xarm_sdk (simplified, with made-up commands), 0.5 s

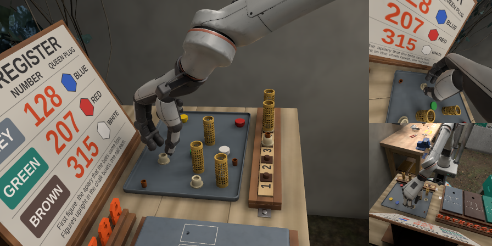R 754 -97 53, 4 -2 -100, 90 -44 4, 21, tips 21 45 177, 33 87 178, 9 88 178, -14 58 94, -30 56 85. Camera 479 542 498, 28 -82 -50, -96 -27 -9
arm.set_servo_cartesian([754.5, -97.4, 52.7, 177.7, 0.0, 63.9])
arm.set_gripper_position(130)
arm.move_thumb(21.3, 45.5, 176.6)
arm.move_index(33.4, 87.5, 178.1)
arm.move_middle(8.8, 87.7, 178.1)
arm.move_ring(-13.8, 57.5, 93.5)
arm.move_little(-30.5, 55.6, 84.7)

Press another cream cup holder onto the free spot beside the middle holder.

arm.set_servo_cartesian([754.6, -97.1, 27.8, 177.5, 0.0, 63.9])
arm.set_gripper_position(129)
arm.move_thumb(21.2, 45.6, 176.8)
arm.move_index(33.5, 87.7, 178.1)
arm.move_middle(8.8, 87.8, 178.3)
arm.move_little(-30.2, 55.6, 84.8)
